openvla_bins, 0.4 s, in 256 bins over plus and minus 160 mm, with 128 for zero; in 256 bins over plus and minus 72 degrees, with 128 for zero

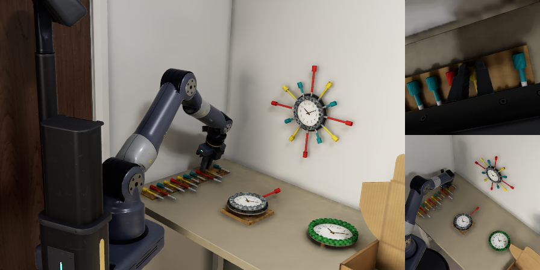R 8 133 2095, -27 80 53, 72 -20 67, 13. Camera 1607, 4 -95 -31

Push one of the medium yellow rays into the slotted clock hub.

129 115 123 128 128 128 21
